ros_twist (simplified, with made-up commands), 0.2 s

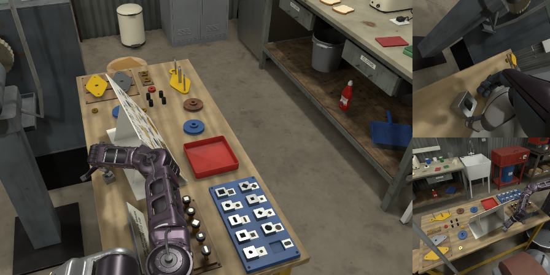R 528 -578 866, -17 -26 -95, 84 -54 0, 45, tips 13 11 105, 20 68 105, 5 68 105, -8 34 55, -18 33 51. Base. Camera -144 192 1843, 27 -71 -65, -93 -37 1

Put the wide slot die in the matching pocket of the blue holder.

twist: {linear: {x: 0.006, y: 0.001, z: -0.059}, angular: {x: 0.00, y: 0.00, z: -0.09}}
gripper: {position: 0.045}
thumb: {thumb_x: 0.000, thumb_y: 0.000, thumb_z: 0.000}
index: {index_x: 0.000, index_y: 0.000, index_z: 0.000}
middle: {middle_x: 0.000, middle_y: 0.000, middle_z: 0.000}
ring: {ring_x: 0.000, ring_y: 0.000, ring_z: 0.000}
little: {little_x: 0.000, little_y: 0.000, little_z: 0.000}
cmd_vel: {linear: {x: 0.000, y: 0.000}, angular: {z: 0.00}}
